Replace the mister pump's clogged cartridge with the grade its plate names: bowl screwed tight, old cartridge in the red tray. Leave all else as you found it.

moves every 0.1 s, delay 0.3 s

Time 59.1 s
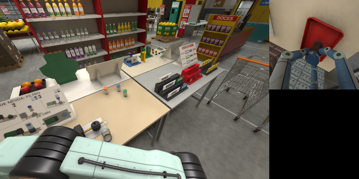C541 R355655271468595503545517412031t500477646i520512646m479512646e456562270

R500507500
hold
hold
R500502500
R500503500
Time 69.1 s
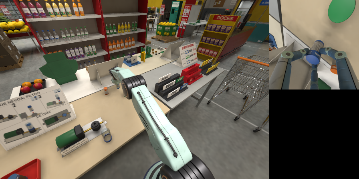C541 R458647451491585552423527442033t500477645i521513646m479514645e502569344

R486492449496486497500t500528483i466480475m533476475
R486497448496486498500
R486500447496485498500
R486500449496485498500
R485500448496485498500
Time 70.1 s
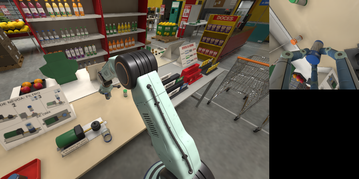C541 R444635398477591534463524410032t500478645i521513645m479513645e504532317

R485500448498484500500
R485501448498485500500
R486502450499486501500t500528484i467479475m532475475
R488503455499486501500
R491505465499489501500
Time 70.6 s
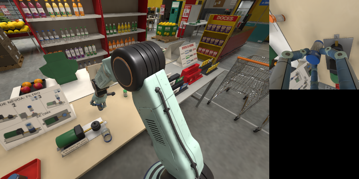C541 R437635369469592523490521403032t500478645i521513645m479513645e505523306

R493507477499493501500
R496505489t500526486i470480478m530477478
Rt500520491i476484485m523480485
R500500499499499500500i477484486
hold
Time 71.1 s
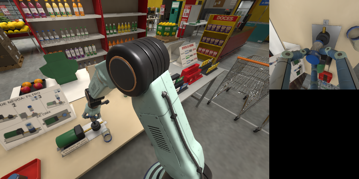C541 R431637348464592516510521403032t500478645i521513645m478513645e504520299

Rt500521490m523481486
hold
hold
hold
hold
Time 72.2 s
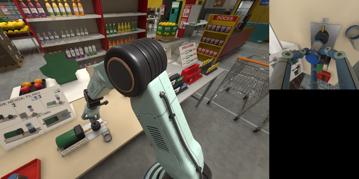C541 R430638347465593514512519403033t500476646i520512645m478512646e503521299

R500508500
R500508500
R500509500
R500509500
R500507500t500522489i479484487
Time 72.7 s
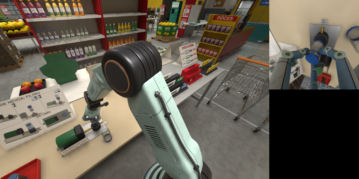C541 R430642348466593514512519402033t500476646i520512645m478512646e501523301

R500506500
R500505500
R500504500
R500503500t499524488i478483486m525481484
Rt499527486i475481483m529480481
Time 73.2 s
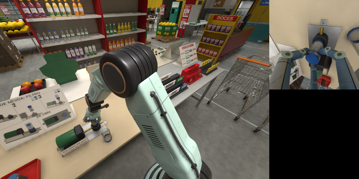C541 R430646348466593514512519402033t500476646i520512645m478512646e499524302

Rt499530483i472480479m532478477
Rt499531482i471479478m533478476
Rt500524488i477483485m526482484
Rt500509497i492494496m510493496
R499502500t500499500i501500500m499500500
R499501500t500497500i503502500m497501500
R500499500t500495500i504502500m496502500
R500493500t500482500i516509501m485509501
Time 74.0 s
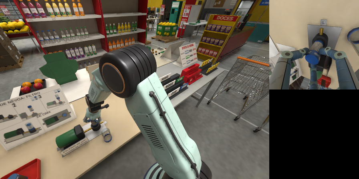C541 R430647348466593514512519402034t500475646i520512645m477512646e499525303

R500486500t500482500i516509501m486510501
R500481500t500488500i512507501m490507501
R501478499500499499500t500497500m497503500
R506478495500496497500
R512479490500493494500
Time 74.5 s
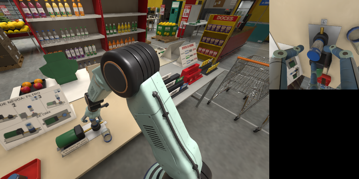C541 R430644348466593514512519402063t500459647i533519646m465519647e501523301

R518485485500489491500
R522492483500487489500
R523498482499486489500
R523500481498486489500
R523501481498486489500
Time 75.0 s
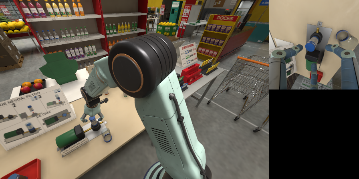C541 R435633343473596511523518404072t500456646i538522647m462522647e507518296

R523504481498485489500
R522508482498486490500
R520512484497488491500
R515517489497491493500
R508518494498495496500
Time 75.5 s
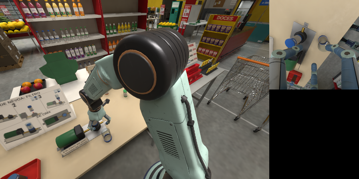C541 R450634332492600503553507416072t500456646i538522647m462522647e510515292

R503512497
R501504499500499499500
hold
R500500500
hold
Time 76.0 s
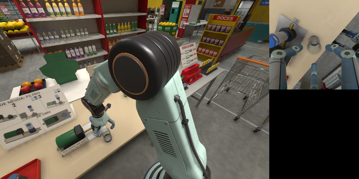C541 R456641328500600500563500422072t500456646i538522647m462522647e508516293

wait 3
R499512499
R499524498
R499531499
R499530500
R500524500
R500516500
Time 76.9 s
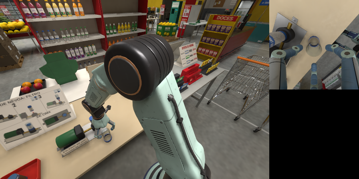C541 R455644327500600500563500423072t500456646i538522647m462522647e504519295

R500508500
hold
hold
Rt500505500i496497500m505498500
hold
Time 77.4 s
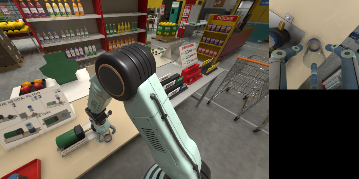C541 R455657327500600500563500423072t500456646i538522647m462522647e498524299

Rt500505500i496497500m505497500
Rt500505500i496497500m504497500
Rt500505500i495498500m504497500
Rt500505500i495498500m505497500
Rt500505500i495498500m505497500
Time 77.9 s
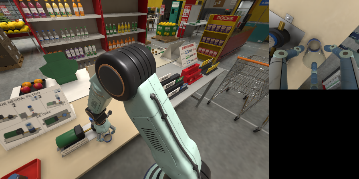C541 R455657327500600500563500423062t500461647i534519647m467519647e498523299

Rt500505500i499499500m505497500
Rt500506499i493495498m507496498
Rt500518493i477486490m522487489
Rt500529487i464479479m535480479
Rt500532484i461478475m538478475
hold
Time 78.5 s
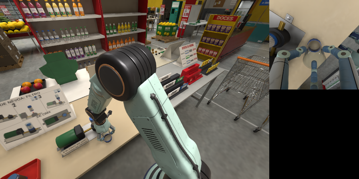C541 R455657327500600500563500423052t500467647i530518647m472516647e498523299

Rt500530485
hold
Rt500529486
hold
R500498500
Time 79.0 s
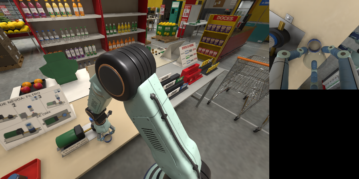C541 R455657327500600500563500423047t500470646i529517646m473516646e498523299

R500488500
R500476500
R500464500
R500455500
R498450501
R495450504500499500500
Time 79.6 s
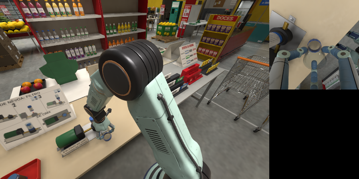C541 R455650327500600500563500423047t500470646i529517646m473516646e501521297

R488452510
R480458516
R471472523499499499500
R464485529
R461495531500499500500
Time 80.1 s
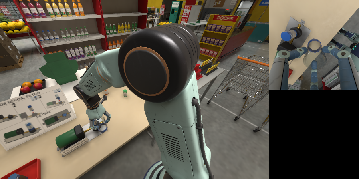C541 R451624330500600501564501423047t500470646i529517646m473516646e512513289

R464501528501498501500
R473506521
R481508514
R491505507
R497502502500500500500
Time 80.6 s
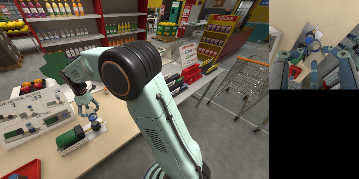C541 R433618345500600500566500425047t500470646i529517646m473516646e501521298

R500500500
hold
Ri461479476m538479476
hold
hold
hold
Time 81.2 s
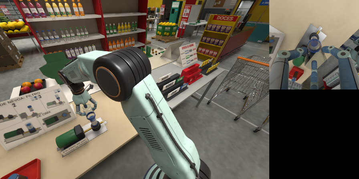C541 R429620347500600500566500425047t500470646i529517646m473516646e496526301

R500510501
R500522501
R500530501
R500532500
R500533500
R501531500
R501524500
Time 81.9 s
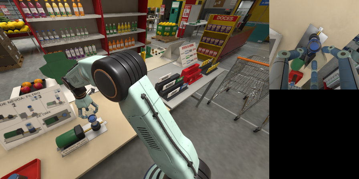C541 R429630348500600500566500425047t500470646i529517646m473516646e494528303

R500516500
R500512500
R500508500
R500504500
hold
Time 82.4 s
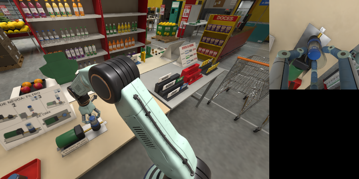C541 R429643348500600500566500425047t500470646i529517646m473516646e490533306

R501501500
hold
R501501500500502500500
R501501500500512500500
R501501501500525500500
R501501501500539500500
R501501500500550501500m539480475
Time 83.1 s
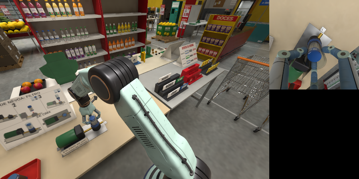C541 R429645348500600500566500425047t500470646i528517646m473516646e489534306

R501501500500555501500
R501501500500555500500
R501501500500554500500
R501501500500554500500
R501501499500555500500i460480475
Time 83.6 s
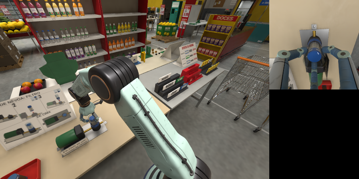C541 R429645348500600500496500400047t500470646i529517646m473516646e489533306

R501501499500555500500
R501501499500555501500
R501501499500554501500
R500501499500555500500
R500501499500555500500
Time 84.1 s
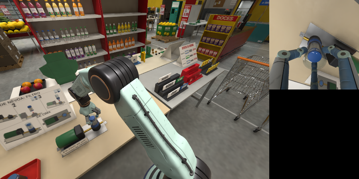C541 R430645348500600500412500452047t500470646i528517646m473516646e489534306

R500501499500555500500
R499501499500554501500i461480476
R499501499500554501500
R499501499500554500500
R499501500500555500500
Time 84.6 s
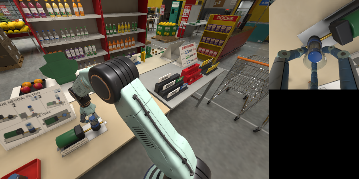C541 R430645348500600500414500550047t500470645i528518646m473516646e489533306

R499501500500554501500
R499501500500554501500
R499501500500555500500
R499501501500555500500
R499501501500555501500
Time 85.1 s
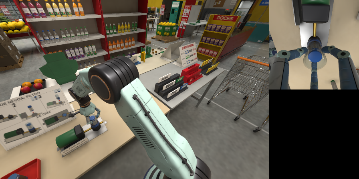C541 R430645347500600500487500599047t500470645i528518646m473516646e490533306

R499500501500554501500
R499501501500555500500
R500501501500555500500
R500500501500552501500
R500500501500545501500
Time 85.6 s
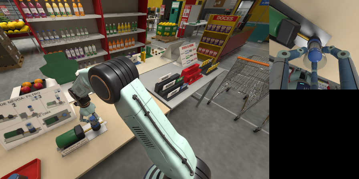C541 R429645347500600500584500554047t500470645i528518646m473516646e489533306

R500501501500533500500
R500501501500518500500
R501500501500506500500
hold
hold
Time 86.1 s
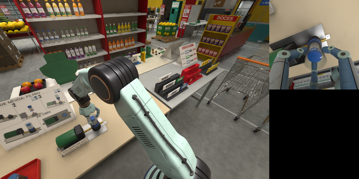C541 R429645347500600500595500470047t500470645i528518646m473516646e489534306

R501501500t500515495i478489491m522489491
R501501500500499500500t500499500i499500500m501500500
Rt500498500i502501500m498501500
R500501501500496500500t500497500i503502500m497502500
R500501500500487500500t500495500i504502500m495503500
R501500500500476500500t500494500i504502500m495503500
R501499500500462500500i502500500m497502500
